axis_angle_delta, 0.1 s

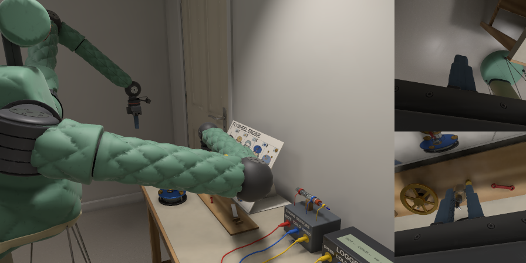R 701 154 67, 0 0 -100, -5 -100 0, 20. L 512 694 212, 0 0 -100, 0 -100 0, 0. Base. Camera 178 -965 615, 37 89 -26, 92 -40 -5

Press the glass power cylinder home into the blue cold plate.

right position: -4.4 0.5 1.8; rotation: -0.35 0.93 0.10 0.2; gripper: 0.0
left position: 0.0 0.0 0.0
base: 0.0 0.0 0.0
